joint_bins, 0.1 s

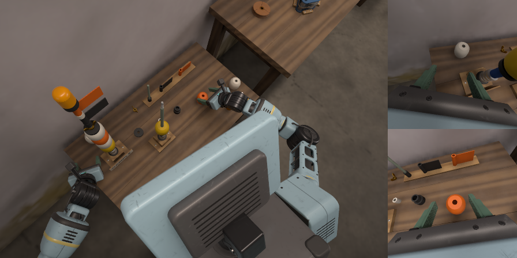R joints 80 53 -53 97 48 -48 -158, 658 -295 689, 67 24 -71, 33 -94 0, 75. L joints 82 64 -61 118 33 -57 -126, 586 309 712, 70 -7 -71, -11 -99 -1, 74. Torso joints 258. Base. Camera 297 114 1698, 22 -26 -94, -47 -87 13

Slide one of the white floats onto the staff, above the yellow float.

128 128 128 128 128 128 128 173 135 120 124 109 142 141 104 171 128 128 128 128
